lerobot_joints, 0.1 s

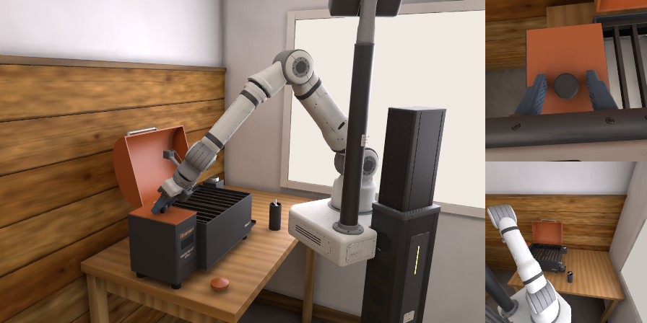R joints -84 36 102 -66 31 103, 225 625 236, 51 38 -77, 59 -81 -1, 49. Torso joints 503. Base. Camera -799 897 631, 86 -46 -23, -47 -88 2
{"j1.pos": -84.5, "j2.pos": 35.6, "j3.pos": 101.7, "j4.pos": -65.7, "j5.pos": 30.8, "j6.pos": 103.4, "grip.pos": 45, "t1.pos": 502.6, "forward.pos": 0.0, "left.pos": 0.0, "turn_left.pos": 0.0}

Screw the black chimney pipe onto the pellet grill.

{"j1.pos": -85.1, "j2.pos": 34.1, "j3.pos": 102.6, "j4.pos": -64.7, "j5.pos": 31.4, "j6.pos": 102.7, "grip.pos": 45, "t1.pos": 502.7, "forward.pos": 0.0, "left.pos": 0.0, "turn_left.pos": 0.0}
